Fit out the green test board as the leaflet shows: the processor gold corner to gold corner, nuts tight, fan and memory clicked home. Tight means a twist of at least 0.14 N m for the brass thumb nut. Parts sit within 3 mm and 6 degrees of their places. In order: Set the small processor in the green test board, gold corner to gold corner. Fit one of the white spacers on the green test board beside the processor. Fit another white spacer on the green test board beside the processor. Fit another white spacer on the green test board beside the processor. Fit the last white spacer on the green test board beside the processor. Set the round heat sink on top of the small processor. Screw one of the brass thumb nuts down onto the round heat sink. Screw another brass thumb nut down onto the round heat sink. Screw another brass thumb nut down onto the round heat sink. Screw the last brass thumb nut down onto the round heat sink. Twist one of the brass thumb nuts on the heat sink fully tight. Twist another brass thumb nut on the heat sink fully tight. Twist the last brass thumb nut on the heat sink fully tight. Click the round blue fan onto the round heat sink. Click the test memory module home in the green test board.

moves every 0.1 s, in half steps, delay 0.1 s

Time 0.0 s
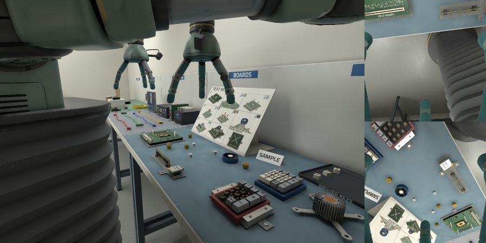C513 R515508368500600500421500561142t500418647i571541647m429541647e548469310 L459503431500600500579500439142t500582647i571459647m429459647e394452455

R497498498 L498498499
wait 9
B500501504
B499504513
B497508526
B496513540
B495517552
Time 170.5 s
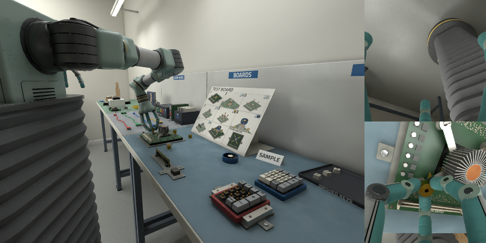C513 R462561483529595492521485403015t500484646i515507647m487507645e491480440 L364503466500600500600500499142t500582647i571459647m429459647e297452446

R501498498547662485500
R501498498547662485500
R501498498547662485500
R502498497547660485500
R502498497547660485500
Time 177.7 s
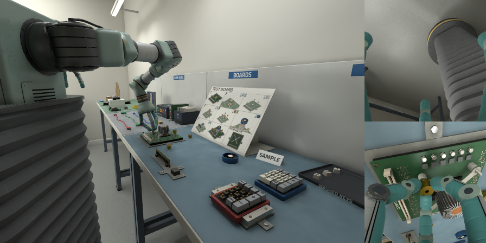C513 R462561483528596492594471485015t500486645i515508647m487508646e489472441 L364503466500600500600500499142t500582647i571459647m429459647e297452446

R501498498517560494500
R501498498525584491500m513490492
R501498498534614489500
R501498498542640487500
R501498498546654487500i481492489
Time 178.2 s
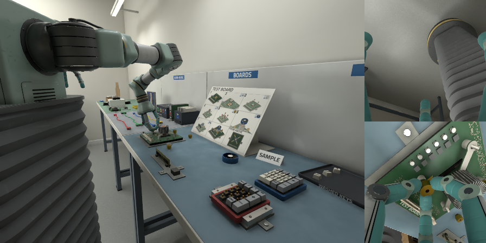C513 R461561483529595492572473436015t500486645i515508647m488508646e489475441 L364503466500600500600500499142t500582647i571459647m429459647e297452446

R504498497547660485500
R502498497547662485500
R502498497547662485500i480494489m511491493
R502498497547662485500
R501498498547662485500t500508497i481500491m507489496
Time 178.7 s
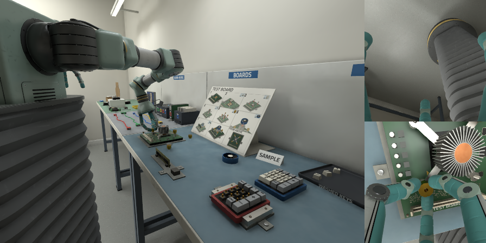C513 R462561484528595491478498403015t500485646i516504647m490510645e491480440 L364503466500600500600500499142t500582647i571459647m429459647e297452446

R499498497547662485500t501509496i479501490m507487495
R499498497549662486500t501510495i478502489m507485494
R499498497546656487500t501510495m507484494
R501498498539630487500t501511495i480499490m505483495
R501498498530602491500t501512494i483496491m503483495
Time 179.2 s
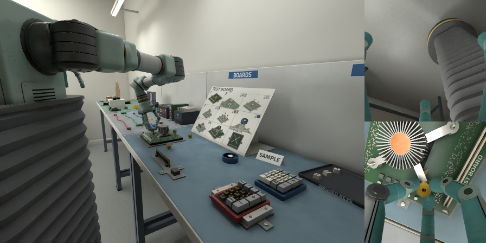C513 R462561483527596492407524472014t500483647i512508645m492511644e493487438 L364503466500600500600500499142t500582647i571459647m429459647e297452446

R499498497497492501500
R500498500t501514494i485497493m503482495
hold
hold
R501498503500492500500t501514494i488498494m506482494
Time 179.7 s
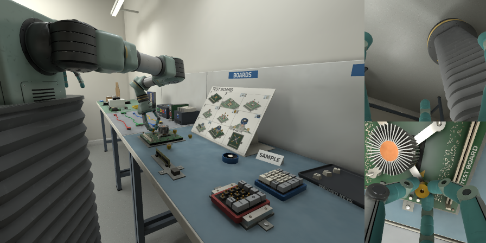C513 R461561483527596491405525480014t500482647i509507645m489510645e493488438 L364503466500600500600500499142t500582647i571459647m429459647e297452446

Rt501512495i490498495m506485495
R502498505t500505498i496499498m503495498
R503498506t500499500i501500500m500501500
R502498508t500498500i502501500m498501500
R502498508t500497499i502501499m496500500
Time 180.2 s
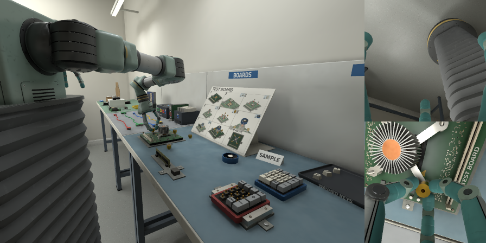C513 R462560483527596491406525478017t500481648i512508646m490512645e493488438 L364503466500600500600500499142t500582647i571459647m429459647e297452446

R502498505t500496499i501501499m495500500
Rt500496500i500501499m496501500
Ri499500499m498501500
Rm500500501
Rm501500500
hold
Rt500498500i501500499m498500500
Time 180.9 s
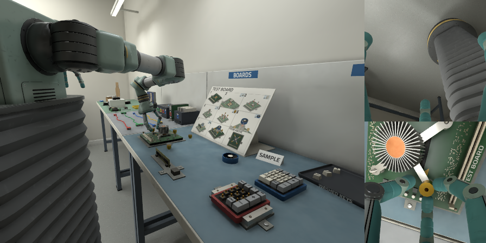C513 R462561484527596492406525478026t500476647i516511645m485513645e493488438 L364503466500600500600500499142t500582647i571459647m429459647e297452446

R501488498t500499500i503501500m496500501
R501476498i504501501m495500501
R509458496t500501499i504501501
R516446495500498500500i502500501m498500500
R536440493494476506500
R557440493489448512500m499499500
